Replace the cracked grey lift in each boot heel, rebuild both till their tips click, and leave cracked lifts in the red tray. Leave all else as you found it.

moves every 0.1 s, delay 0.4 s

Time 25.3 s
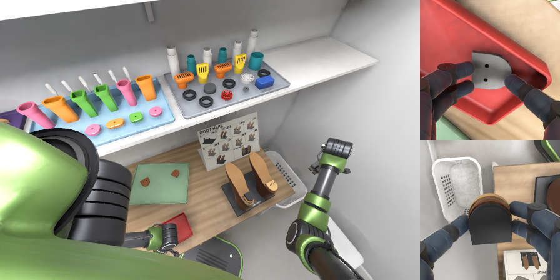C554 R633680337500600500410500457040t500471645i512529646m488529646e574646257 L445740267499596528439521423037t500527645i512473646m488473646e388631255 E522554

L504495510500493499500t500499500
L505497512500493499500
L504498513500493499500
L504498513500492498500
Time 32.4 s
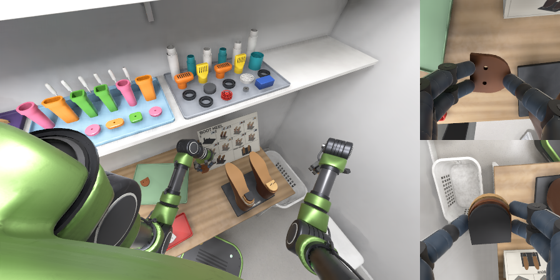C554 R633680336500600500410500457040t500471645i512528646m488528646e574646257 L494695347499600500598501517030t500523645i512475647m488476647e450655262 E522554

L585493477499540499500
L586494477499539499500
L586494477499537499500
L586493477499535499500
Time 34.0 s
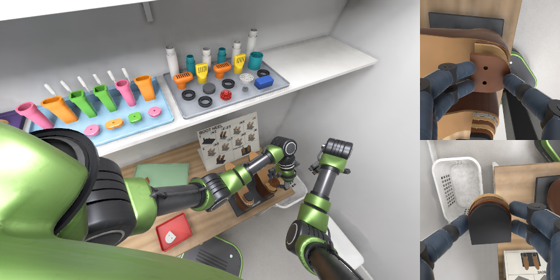C554 R632680336500600500410500457040t500471645i512528646m488528646e573646257 L580690323500600500543500410030t500523645i512475647m488476647e499636294 E522554

L498501500
L498503500
L498505500
L498506500
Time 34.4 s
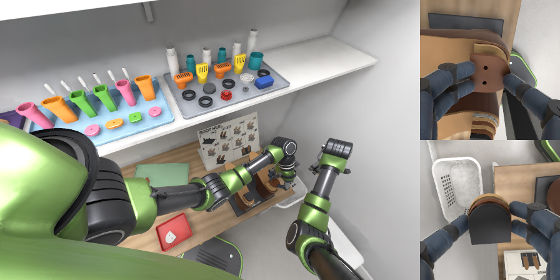C554 R632680336500600500410500457040t500471645i512528646m488528646e573646257 L581690323500600500543500410030t500523645i512475647m488476647e499636294 E522554

L498506499
L499506499
L499507499
L499507499
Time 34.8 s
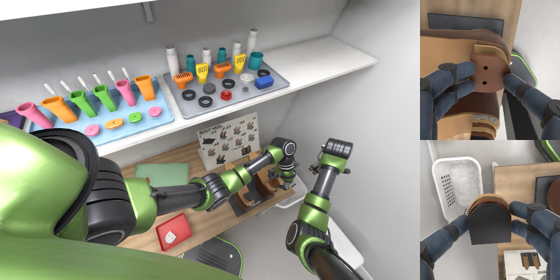C554 R632680336500600500410500457040t500471645i512528646m488528646e573646257 L580691324500600500543500410030t500523645i512475647m488476647e499636294 E522554

L499507500
L499507500
L499507500
L499507499
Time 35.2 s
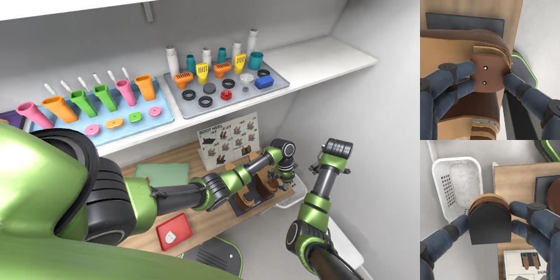C554 R632680336500600500410500457040t500471645i512528646m488528646e573646257 L580694324500600500543500410030t500523645i512475647m488476647e499636294 E522554

L499507499
L499506499
L499505500
hold
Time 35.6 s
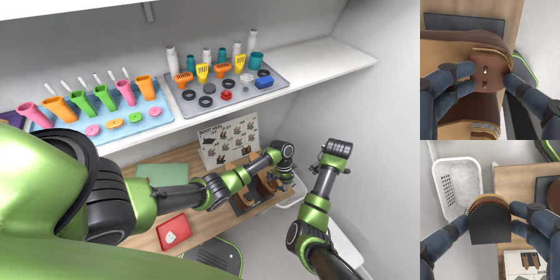C554 R632680336500600500410500457040t500471645i512528646m488528646e573646257 L581696324500600500543500410030t500523645i512475647m488476647e499636294 E522554

hold
hold
L499499499
L499498499t500487495i500510497m500510497
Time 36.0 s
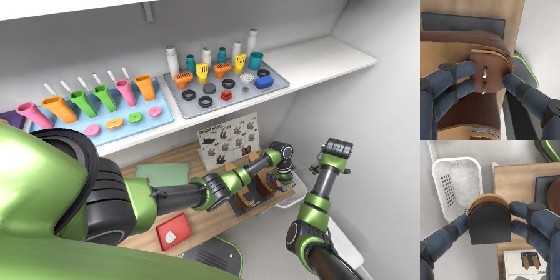C554 R632680336500600500410500457040t500471645i512528646m488528646e573646257 L581699324500600500543500410030t500523645i512475647m488476647e499636294 E522554

L499497499t500500499i500500499m500500499
L499494500t500510500i500492500m500492500
L498481500t500513501i500490500m500490500
L494468497m500490500
L477464485t500506500m500495500
L456469472
L438481460
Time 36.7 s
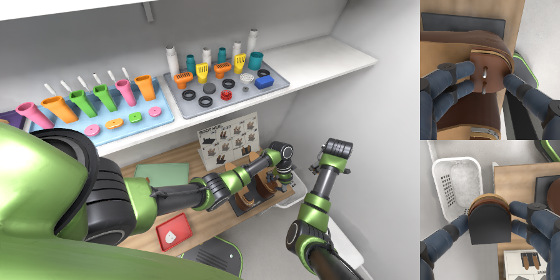C554 R632680336500600500410500457040t500471645i512528646m488528646e573646257 L581698324500600500543500410033t500525645i512474646m488475646e499636294 E522554

R496498498 L427490454
R487500497 L423497451
R476502494 L422500450499500501500
R459505491 L423501450
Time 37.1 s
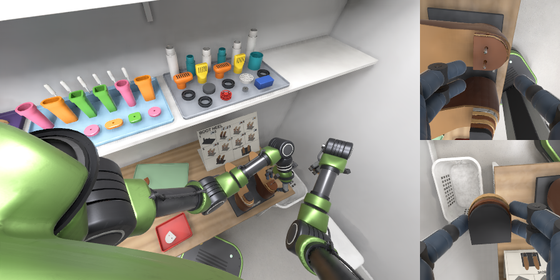C554 R632680336500600500410500457040t500471645i512528646m488528646e573646257 L575688320501600500543500410053t500536646i512466647m488466647e493640290 E522554

R445506488 L423501450
R435507485 L422501450
R430508484 L422501449499501501500
R428508483 L422501450
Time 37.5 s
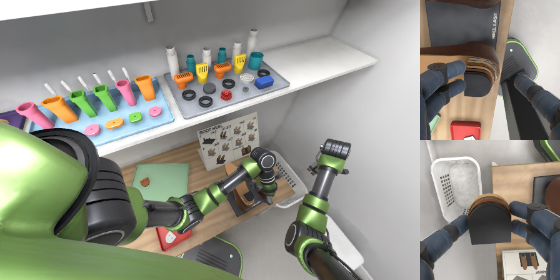C554 R630680336500600500410500457040t500471645i512528646m488528646e572647256 L553686306501600501543500410053t500536645i512466647m488466647e473652278 E522554

R428509484 L423501450
R429512484499499501500 L424500451
R434515485 L427500452
R450520488 L436500458
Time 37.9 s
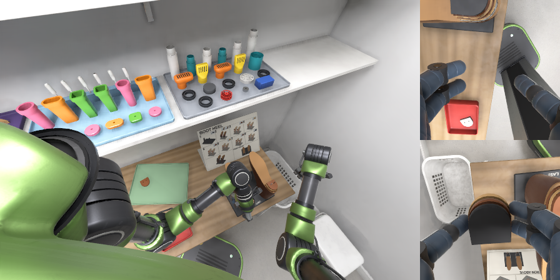C554 R611682332500600500410500457040t500471645i512528646m488528646e563651247 L528686291501600500543500410053t500536645i512466647m488466647e449655263 E522554

R468523492 L448500466
R484518495 L467500478
L483500488
hold
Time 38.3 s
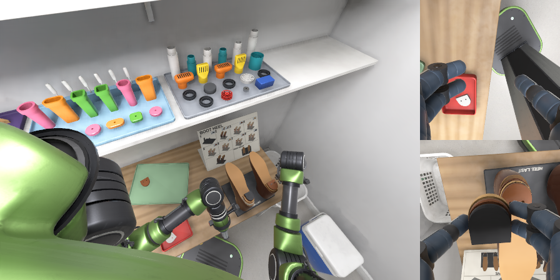C554 R589686328500600500410500457040t500471645i512528646m488528646e556654238 L504687275501600500542500409053t500536645i512466647m488466647e424650249 E522554

hold
hold
R500500499
R500501499501499500500
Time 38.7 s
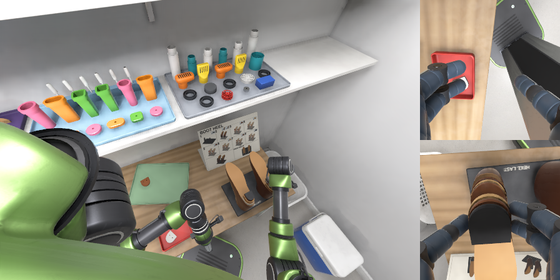C554 R581692326500600500410500456040t500471645i512528646m488528646e555655235 L491687267500600500542500409053t500536645i512466647m488466647e409642241 E522554

R500503498501498500500
R501505498500497500500
R501506498500498500500
R501507499
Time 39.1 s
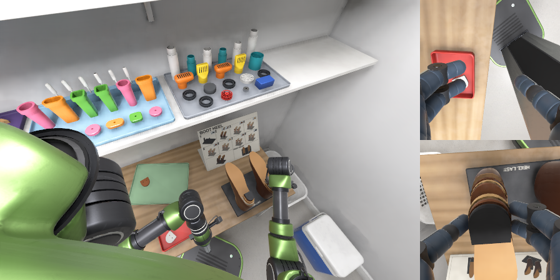C554 R580692326500600499410499456040t500471645i512528646m488528646e554655234 L490687267500600499542500409053t500536645i512466647m488466647e408642240 E522554

R500507499
R500507499
R500507499
R500507499
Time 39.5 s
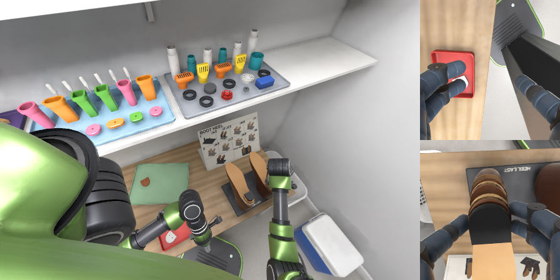C554 R580694326500600500411499454040t500471645i512528646m488528646e555655234 L490687267500600499542500409053t500536645i512466647m488466647e408642240 E522554

R500507499
R500507499
R500507499
R500506499
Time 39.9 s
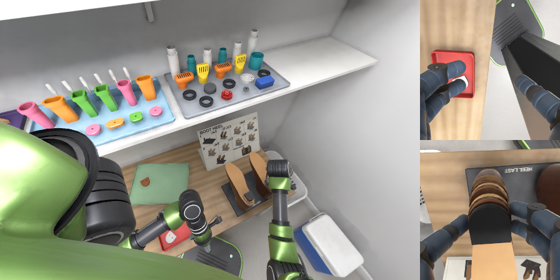C554 R580696326500600500411500454040t500471645i512528646m488528646e554655233 L490687267500600499542500409053t500536645i512466647m488466647e408642240 E522554

hold
hold
hold
Rt500509498i500492498m500492498
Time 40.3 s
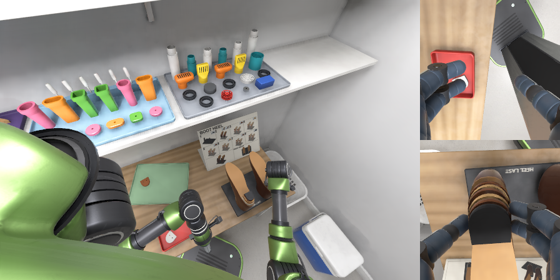C554 R581699326500600500411500454040t500471645i512528646m488528646e554655233 L490687267500600499542500409053t500536645i512466647m488466647e408642240 E522554

R500500499t500502500i500499500m500499500
R500499499t500499500i500501500m500501500
R500498499t500498500i500503500m500503500
Rt500497500i500504500m500504500
R500495499t500494500i500506500m500506500
R499487499t500491500i500509500m500508500
R498478498i500507500
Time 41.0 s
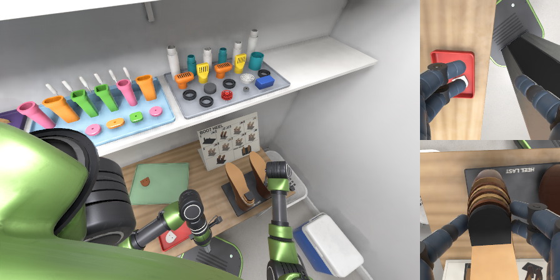C554 R581700326500600500411500454043t500469645i512530646m488530646e554655233 L490687267500600499542500409053t500536645i512466647m488466647e408642240 E522554

R489471493
R479470487
R474483484
R474499484
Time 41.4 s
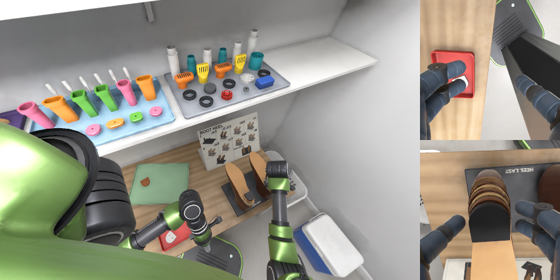C554 R580698325500600500411500454057t500462645i512537646m488537646e554655233 L490687267500600499542500409053t500536645i512466647m488466647e408642240 E522554

R482510488
R490513493
R497510497
hold
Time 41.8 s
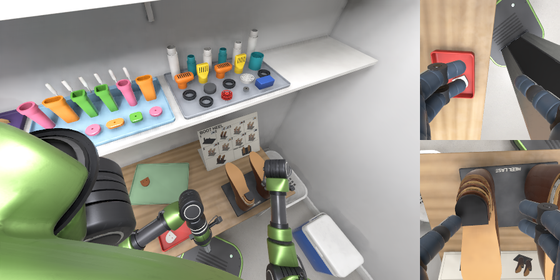C554 R574690322500600500411500454062t500459645i512539646m488539646e554655231 L490687267500600499542499409053t500536645i512466647m488466647e408642240 E522554

hold
Rt500500501
hold
hold
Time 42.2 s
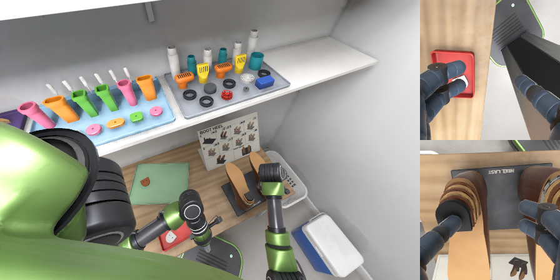C554 R571693320500600500411500454063t500459645i512539646m488539646e553655228 L490687267500600500542500409053t500536645i512466647m488466647e409642241 E522554

R498495498499500501500t500496501i500504500m500504500
R493488496
R478485490499501501500t500496500
R462487483500502500500t500499499
R449494477500503500500
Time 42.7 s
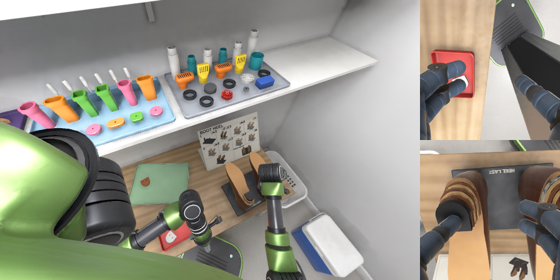C554 R571693320501600501411501454063t500459645i512539646m488539646e554655228 L490687267500600500542500409053t500536645i512466647m488466647e409642241 E522554

R445500474t500501500
R452504477500502500500
R463506482
R477505489500501501500
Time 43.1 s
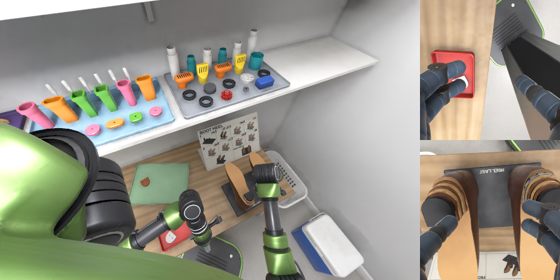C554 R563689317500600500411500455070t500455645i512543646m488543646e553655226 L490687267500600499542499409053t500536645i512466647m488466647e408642240 E522554

R489503495
hold
hold
hold
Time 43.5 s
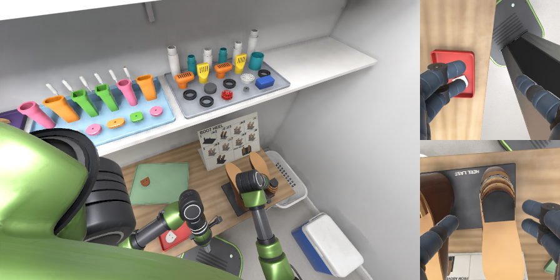C554 R548690311501600501410501457070t500456646i512543646m488543646e554656222 L490687267500600500542500409053t500536645i512466647m488466647e409642241 E522554

hold
hold
hold
R502500500
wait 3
R500500499
